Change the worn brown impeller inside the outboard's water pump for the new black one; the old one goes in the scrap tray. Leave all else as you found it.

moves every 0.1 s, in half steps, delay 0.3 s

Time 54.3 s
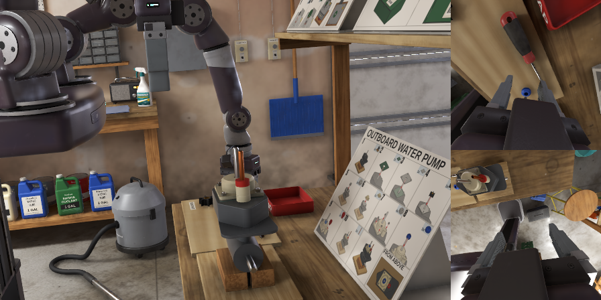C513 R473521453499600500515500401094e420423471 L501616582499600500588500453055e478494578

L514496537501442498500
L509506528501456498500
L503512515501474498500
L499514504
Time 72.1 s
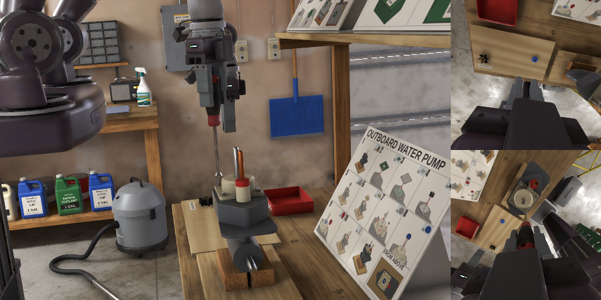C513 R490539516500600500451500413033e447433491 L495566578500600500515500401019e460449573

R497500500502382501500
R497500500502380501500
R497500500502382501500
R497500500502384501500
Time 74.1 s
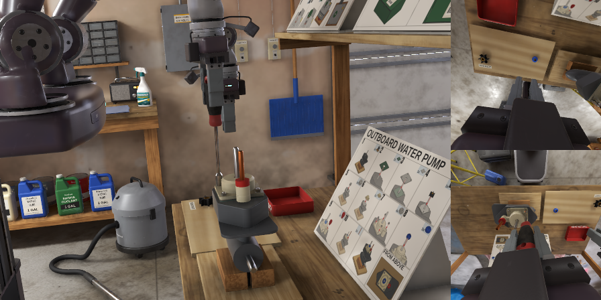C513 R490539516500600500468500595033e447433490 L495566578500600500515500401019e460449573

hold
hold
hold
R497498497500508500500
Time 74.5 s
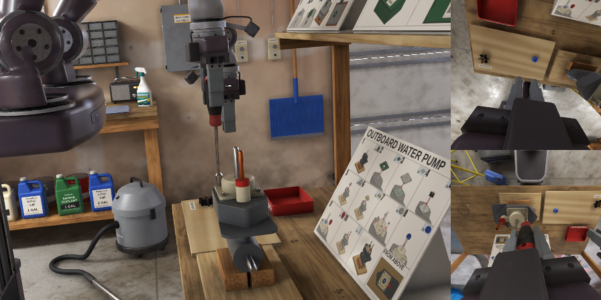C513 R490539516500600500468500595045e447433491 L495566578500600500515500401019e460449573

R497496497501546498500
R498496499500588497500
R498496499498610499500
R497498500498614499500
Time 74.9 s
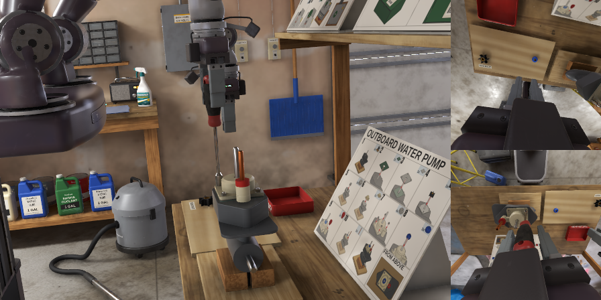C513 R490539516500600500470500595048e447433491 L495566578500600500515500401019e460449573

R497498500498616499500
R498498499498612499500
R497498497500612500500
R497500497501614498500
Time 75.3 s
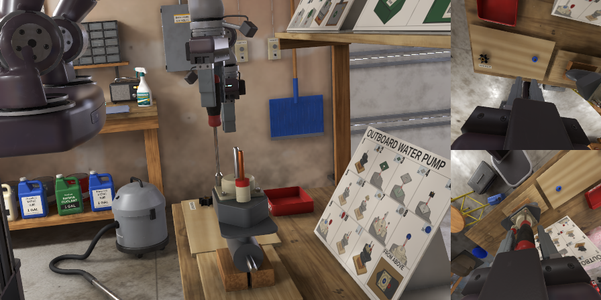C513 R490539516500600499541501591048e447433490 L495566578500600500515500401019e460449573

R498498499500614497500
R497498500498614499500
R497498500500614500500
R497500500500614500500
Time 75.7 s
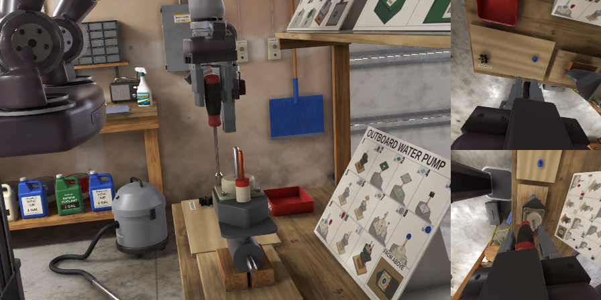C513 R490539516500600500595500531048e447433490 L495566578500600500515500401019e460449573

R498498499500612500500
R498498499498612499500
R498498499498614499500
R496498499500616500500
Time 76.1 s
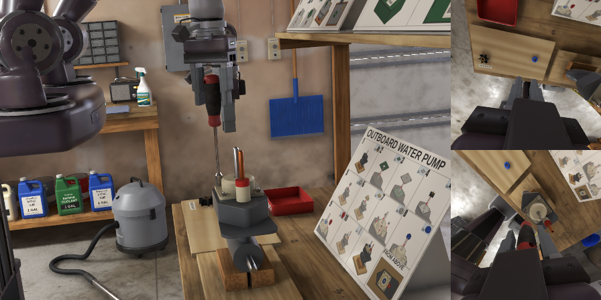C513 R490539516500600500587500450048e447433490 L495566578500600500515500401019e460449573

R496498499501614498500
R498500499498614499500
R498500499498614499500
R497498500500614500500e506494502 Le498500499
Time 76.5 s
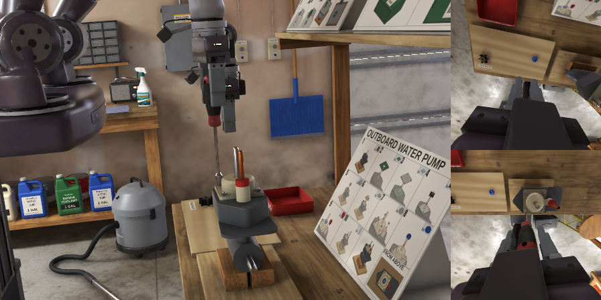C513 R490538516499600500522500403048e447433490 L495566578500600500515500401019e460449573

R497498500501614498500
R498498499500614497500
R497500497498614499500
R497498497500614500500
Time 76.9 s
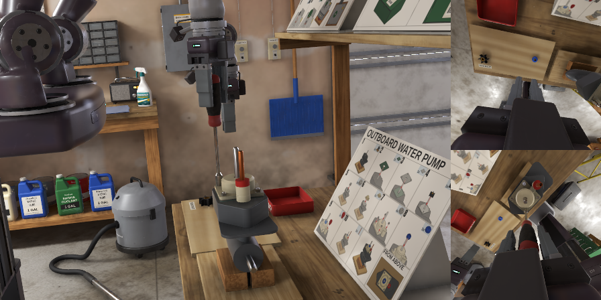C513 R490539516499600500442500418048e447433490 L496566578500600500515500401019e459449573

R498498499501614498500
R498498499500612497500
R497500500498614499500
R497498500498608499460
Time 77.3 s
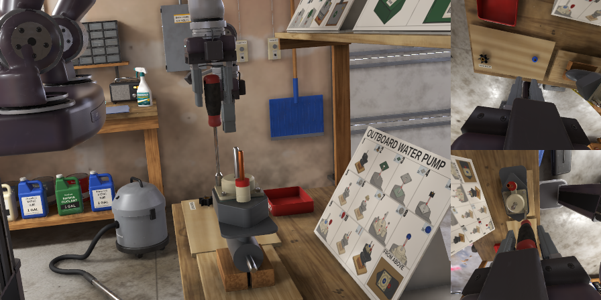C513 R490539516500600500401500488048e447433490 L495566578500600500515500401019e459449573

R498498499500568500460
R497498497500526500460
hold
R496498499500492500500
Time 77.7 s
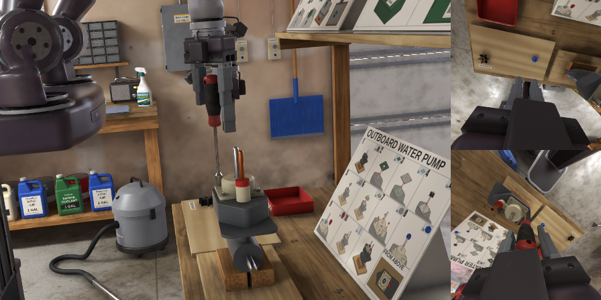C513 R490539516501600500423500564040e447433491 L495566578500600500515500401019e459449573

R497498497500452500500
R498498499500410500500
R498498499500390500500
R498498499500388500500
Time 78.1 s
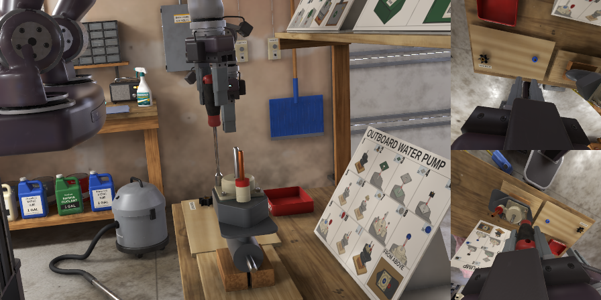C513 R490539516501600500430500571034e447433490 L496566578500600500515500401019e459449573

R498498499502388501500
R498498499502384501500
R497500500500386500500
R497500500500388500500
